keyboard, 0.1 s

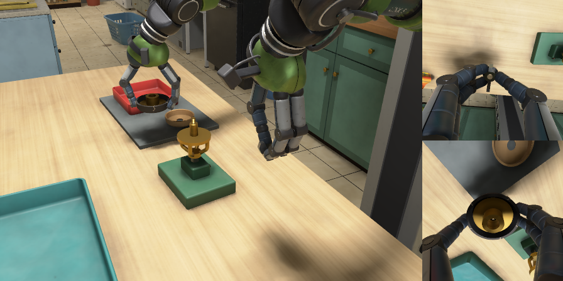R -138 365 846, 0 100 0, 100 0 -3, 68, tips 0 -43 145, 12 42 147, -12 42 147. L 82 279 494, 0 100 0, -44 0 90, 9, tips 0 11 145, 12 -15 147, -12 -15 147. Base. Camera 1292, 0 49 87, 100 1 0

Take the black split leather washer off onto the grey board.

R> a5 f13 w8 x15 L> x9
